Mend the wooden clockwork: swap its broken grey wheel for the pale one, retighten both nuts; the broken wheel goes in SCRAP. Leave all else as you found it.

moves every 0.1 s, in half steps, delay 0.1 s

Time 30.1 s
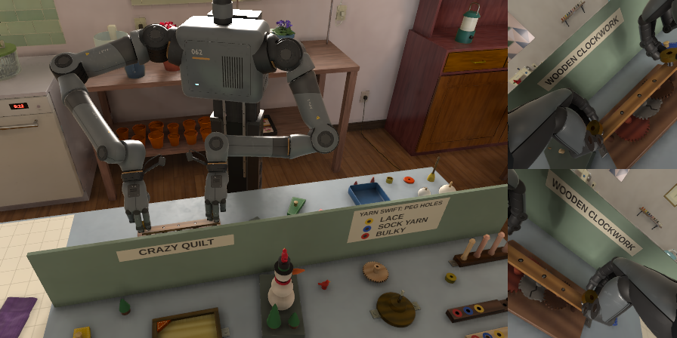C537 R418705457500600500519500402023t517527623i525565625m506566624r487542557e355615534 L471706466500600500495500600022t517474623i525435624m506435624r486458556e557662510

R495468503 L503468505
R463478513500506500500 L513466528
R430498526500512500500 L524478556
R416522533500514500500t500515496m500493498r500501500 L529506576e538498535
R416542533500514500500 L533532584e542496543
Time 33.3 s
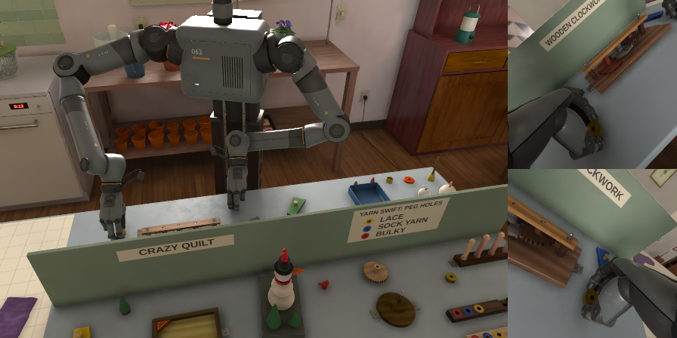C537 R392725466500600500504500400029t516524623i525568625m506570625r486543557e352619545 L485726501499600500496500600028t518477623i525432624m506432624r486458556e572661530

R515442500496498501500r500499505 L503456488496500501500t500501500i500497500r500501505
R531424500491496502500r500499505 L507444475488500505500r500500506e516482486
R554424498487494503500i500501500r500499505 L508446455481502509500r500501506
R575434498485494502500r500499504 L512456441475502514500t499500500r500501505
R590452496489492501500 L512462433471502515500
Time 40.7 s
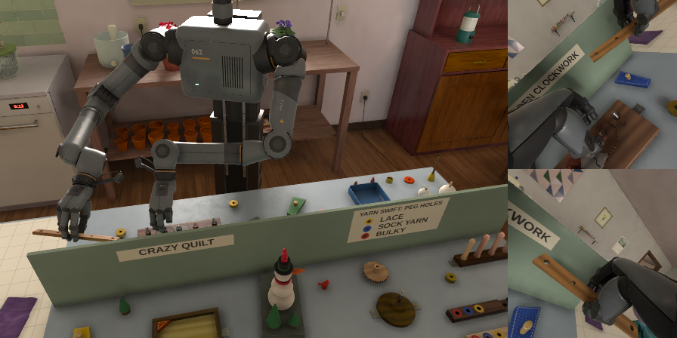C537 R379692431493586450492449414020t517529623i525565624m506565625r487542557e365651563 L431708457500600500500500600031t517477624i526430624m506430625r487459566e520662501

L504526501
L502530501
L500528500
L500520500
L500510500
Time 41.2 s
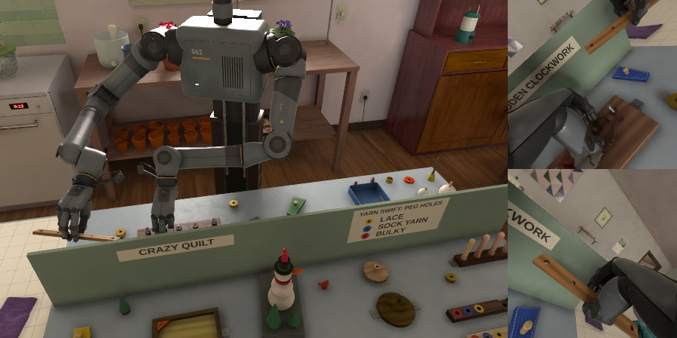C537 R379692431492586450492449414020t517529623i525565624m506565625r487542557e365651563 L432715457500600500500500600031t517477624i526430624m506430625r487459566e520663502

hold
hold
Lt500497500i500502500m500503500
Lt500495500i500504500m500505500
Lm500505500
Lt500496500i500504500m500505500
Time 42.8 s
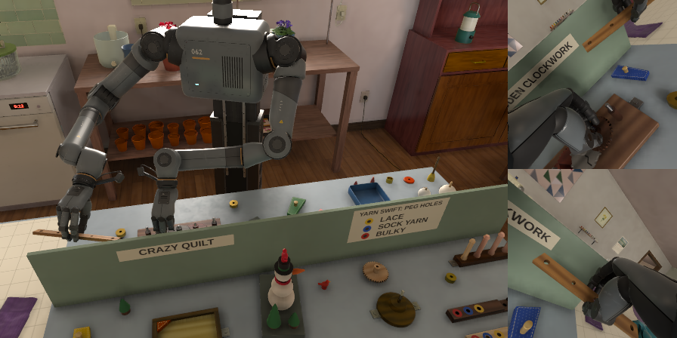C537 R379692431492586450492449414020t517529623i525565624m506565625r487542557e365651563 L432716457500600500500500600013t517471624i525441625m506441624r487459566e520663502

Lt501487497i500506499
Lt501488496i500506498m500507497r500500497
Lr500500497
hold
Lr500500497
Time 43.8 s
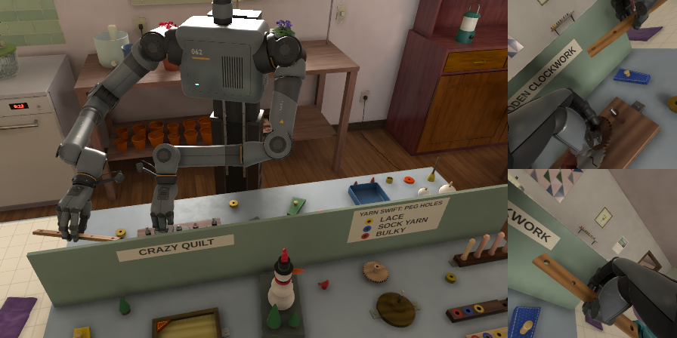C537 R379692431493586450492449414020t517529623i525565624m506565625r487542557e365651563 L432710457500600500500500600009t517468623i525442624m506443624r487459558e520663502

L492438537r500499499e492498498
L482474572t500486496i499507498m500508496r500499499e484510519
L477512589500500500500t501484495m500509496r500499499e481516530
L476536593t501483494i499508497m500510495r500499499e482518536
L478552587e481520538
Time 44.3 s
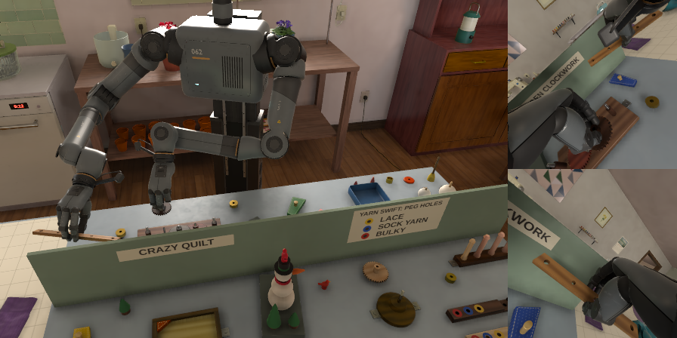C537 R379692431492586450492449414020t517529623i525565624m506565625r487542557e365651563 L428702473500600500500500600009t517468623i525442624m506443624r487458557e518664503

L479558577e482518536
L486560552e488514528
L493556527e493508519
L497542512
L499526502
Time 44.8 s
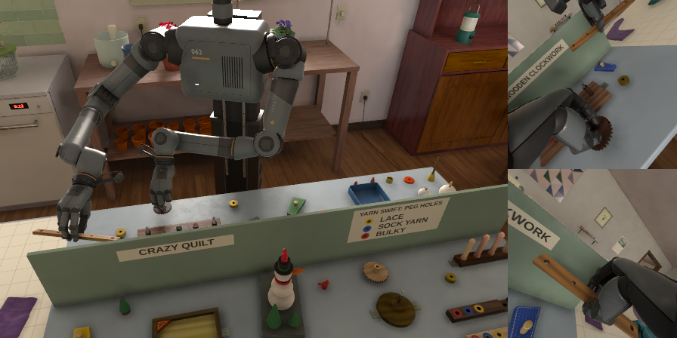C537 R379692431492586450492449414020t517529623i525565624m506565625r487542557e365651563 L424718488500600500500500600008t517468623i525442624m506443624r486457556e514668512

L501512498
hold
hold
Lt500488496i500506498m500507496
L500498500t500496499i500502499m500503499
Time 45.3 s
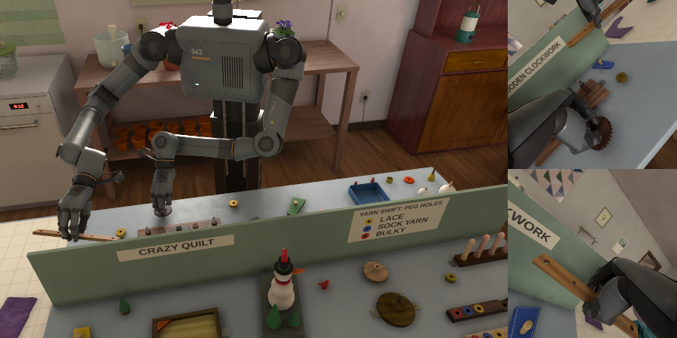C537 R379692431492586450492449414020t517529623i525565624m506565625r487542557e365651563 L423720488500600500500500600008t517468623i525442624m506443624r486457556e513668512

Lt500501500i500499500m500499500
Lt500501500i500498500
Rt504521494m500488495r500501499 L502498501t500501500i500498500m500498500
L502494501t500502500i500498500m500498500
L500486500t500505500i501494500m500492500r500501502
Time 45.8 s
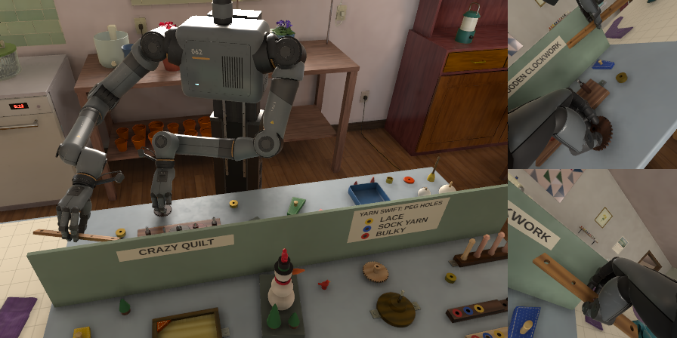C537 R379692431492586450492449414020t517529623i525565624m506564625r486543556e365651563 L424720488500600500500500600013t517471623i525440624m506441625r486457556e514668512

L502474499t500508500i501490500m500488500r500501505
L510456488t500505500m500490500r500501505
Rt501522493m500490496 L520446474m500495500r500501505
L534452453r500501505e531490471
L547466434r500501505e545488467
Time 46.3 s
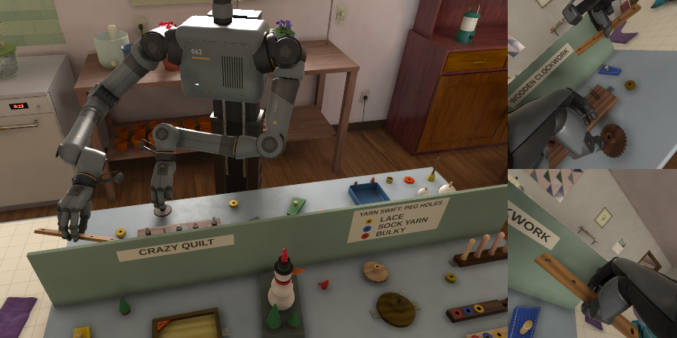C537 R379692431493586450492449414020t518529623i525565624m506564624r486543556e365651563 L426709484500600500500500600031t517477623i526430624m506430625r487459562e516668510

L552476425e548488468
L552482423
L552500425
L548522432500500500500
L528544458
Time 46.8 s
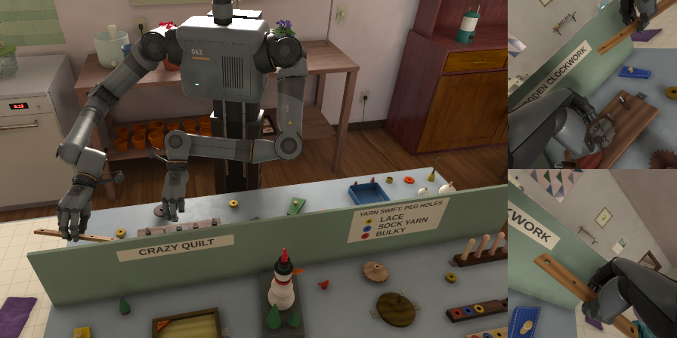C537 R379692431492586450492449414020t518529623i525565624m506564625r486543556e365651563 L441706463500600500500500600031t517477623i526429624m506430625r487460567e529664503

L508556486
L500548500
L499532504e499500502
L499516502
hold
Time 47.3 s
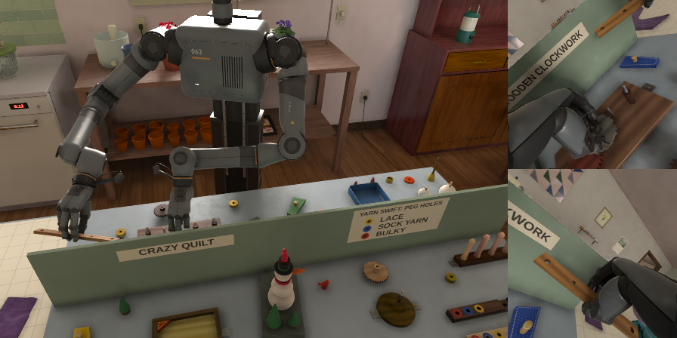C537 R379692431492586450492449414020t518529623i525565624m506564625r486543556e365651563 L443717460500600500500500600031t517477623i526429624m506430625r487460567e532665504

hold
hold
Lt500498500i500501500m500503500
Lt500496500i500503500m500505500
Lt500496500m500505500
Lt500496500i500503500m500505500
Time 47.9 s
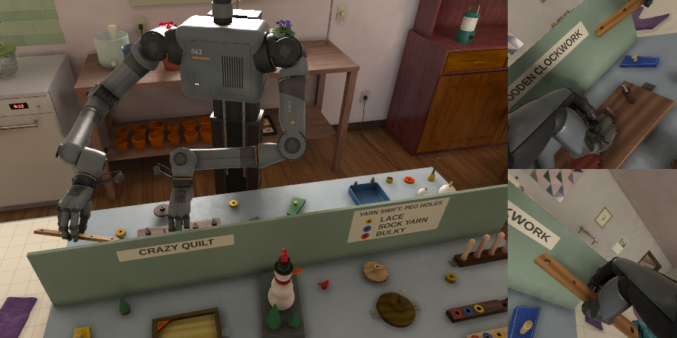C537 R379692431492586450492449414020t518529623i525565624m506564625r486543556e365651563 L443717460500600500500500600028t517476623i526430624m506432625r487460567e532665503

Lt500497500i500503500m500505500
Rt501521493 Lt500497500i500503500m500505500
Lt500497500i500503500m500505500
Lt500497500i500503500m500505500
Lt500496500i500503500m500505500
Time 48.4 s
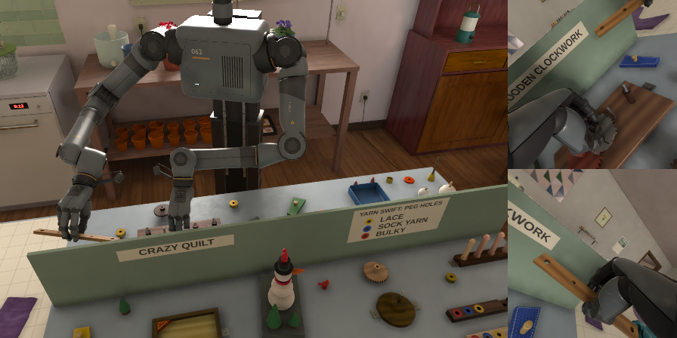C537 R379692431492586450492449414020t517529623i525565624m506564625r486543556e365651563 L443717460500600500500500600016t517471623i525435624m506440625r487460567e532665503

Lt500501500i500503500m500501499
Li500503500m500500499
Li500503500
Li500504500
Lt500496499i500501500m500502499
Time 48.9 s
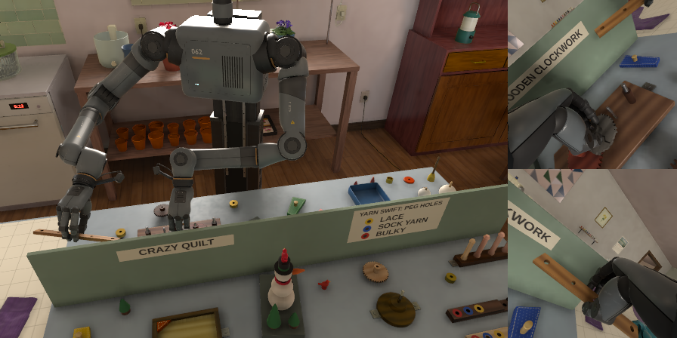C537 R379692431492586450492449414020t517529623i525565624m506564625r486543556e365651563 L443717460500600500500500600014t517471623i525439624m506441624r487460567e532665503

Lt501489497i500503498m500505498r500500498
Lt501487497i500504498m500506498r500500497
hold
Li500505499m500505498r500500497
Li500506498r500500497
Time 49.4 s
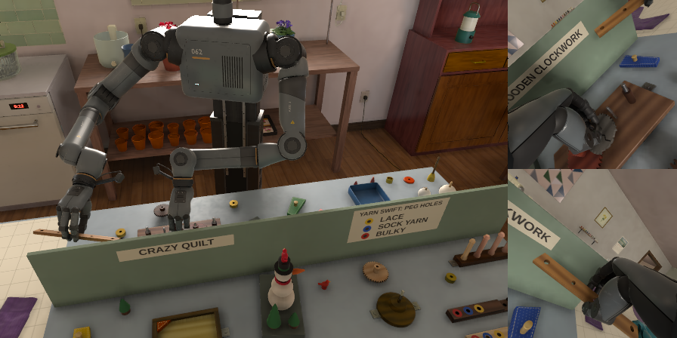C537 R379692431492586450492449414020t517529623i525565624m506564625r486543556e365651563 L443717460500600500500500600010t517467623i525439624m506443624r487460564e532665503

Lm500506497r500500497
Lr500500497
L500496500
L500482500i500505499m500505498r500499497
L500460500
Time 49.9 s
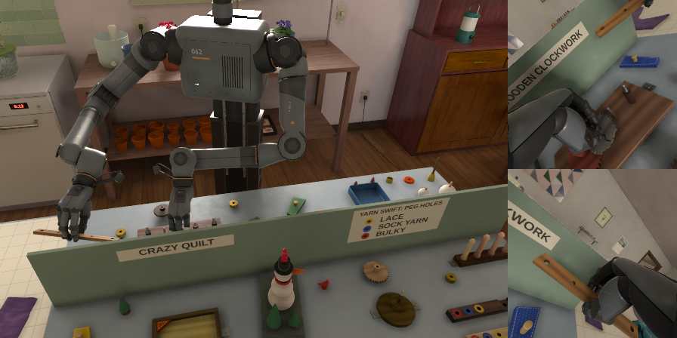C537 R379692431492586450492449414020t517529623i525565624m506564625r486543556e365651563 L443717460500600500500500600009t517468623i525440624m506443624r487460559e532665503

L502434501
L508416500500498500500r500499499e504490485
L527426507495492505500t501489497m500506497e524496494
L550446514489486511500r500499499e548504513
L567468521485480517500t501487496i499507498m500507497r500499499e566510533
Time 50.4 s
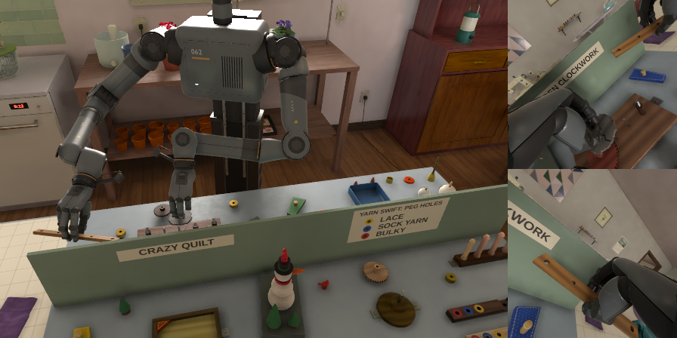C537 R379692431493586450492449414020t517529623i525565624m506564625r486543556e365651563 L446699461497600497496503600009t517467623i525440624m506443624r487458557e534663501

L577484523484474519500t501486495i499508497e573512543
L578494526482472520500t501485495m500508496e574508548
L576496525482474520500
L580500524483474518500
L586504526481472517500
